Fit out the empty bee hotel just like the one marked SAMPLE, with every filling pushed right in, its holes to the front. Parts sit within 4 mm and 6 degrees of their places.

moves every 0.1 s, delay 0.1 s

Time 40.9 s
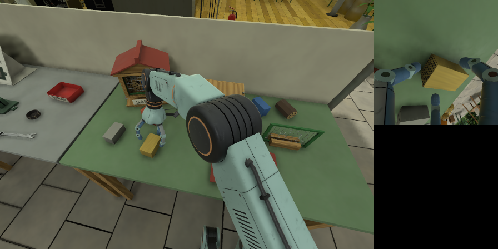C551 R466638344488594468467466412085t500461646i549528646m451527646e517553294

R500507500
R500507500t500512500i489494500m511494500
R500505500t500507500i489494500m511495500
Ri490494500m511495500
R500501500t500504500i490494500m510494500
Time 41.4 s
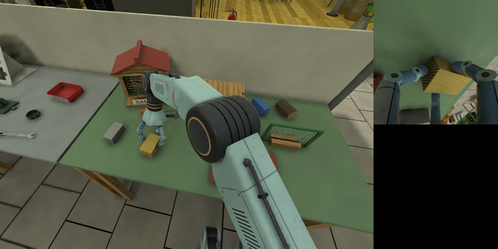C551 R466641344488594468467466412055t500475646i535520646m465520647e517554294

Rt500502499i497498499m503498499
Rt500512495i483491495m517491495
Rt500522489i471484487m530484487
Rt500526486i465481482m535481482
Rt500522488i465483482m535483482
Rt500512493i463487482m536487482
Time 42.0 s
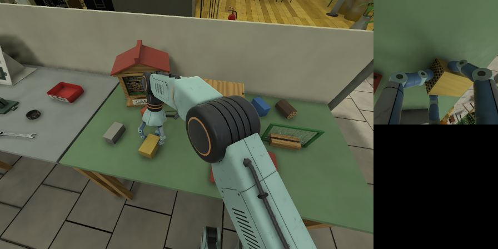C551 R466641344488594468467466412040t500487642i533513645m467514646e517554294

Rt500505498i462491483m538491483
hold
Ri461491482m539492482
Rt500505498i461492482
Rt500504498i461493482m539493482
Rt500503498i462494483m538494483
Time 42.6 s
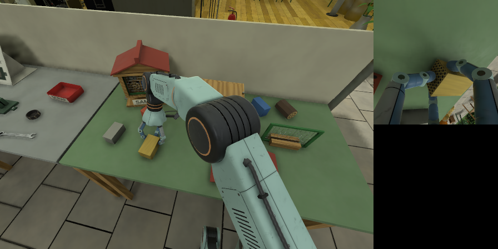C551 R466641344488594468467466412036t500491640i533512645m468512645e517554294

Rm538495483
Rt500502499i462494483
Rt500489501i484499496m516500496
Rt500489499i516509502m484509502
Rt500491497i516510502m483509502
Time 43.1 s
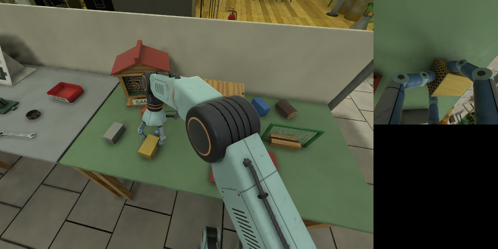C551 R466641344488594468467466412037t500491640i533512645m468512645e517554294

Rt500486500i517510501m482508501
Rt500484504i514510499m486509499
Rt500485507i505507499m495507499
Rt500490506i500505500m501506500
Ri497502500
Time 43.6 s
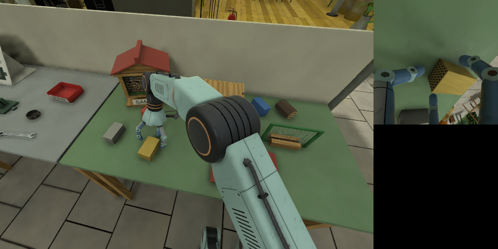C551 R466641344488594468467466412084t500467643i552526646m447525646e517554294

Rt500497501m503501500
Ri498500500
Rt500499500
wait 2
R500491500
R500481500
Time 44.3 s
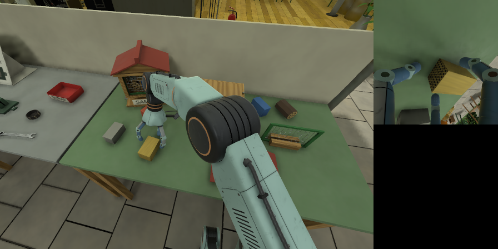C551 R466641344488594468467466412085t500461646i549528646m451527646e517554294

R500473500
R500471500
R500476500
R500483500
R500491499
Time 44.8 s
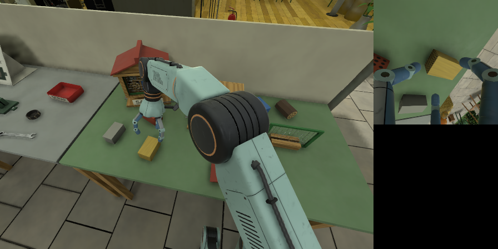C551 R466627344488594469467466412085t500461646i549528646m451527646e518550292

hold
hold
hold
R498505494
R496511488500499500500
R496519490
